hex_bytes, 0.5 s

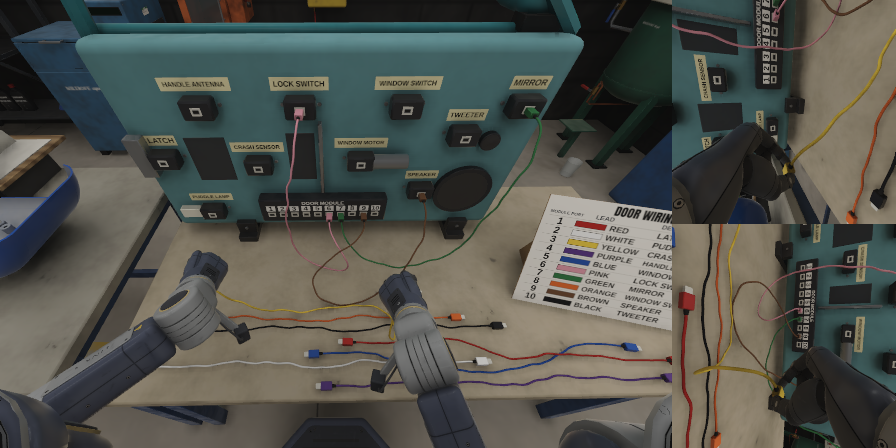R 162 548 277, 57 71 42, -59 0 81, 4, tips 16 33 124, 17 59 125, 6 45 63, -10 43 56, -22 42 51. L -308 544 315, -67 71 22, -32 0 -95, 4, tips 13 -33 125, 16 -59 126, 7 -45 63, -10 -43 56, -22 -42 51. Base. Head 0 48. Camera 711, 0 74 67, 100 0 0

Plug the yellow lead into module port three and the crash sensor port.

AEBB974735897EE582FFF80080080080080080080080080080080080080080080077C6BF62EA0B7F39FAFFF800800800800800800800800800800800800800800800800800800800800
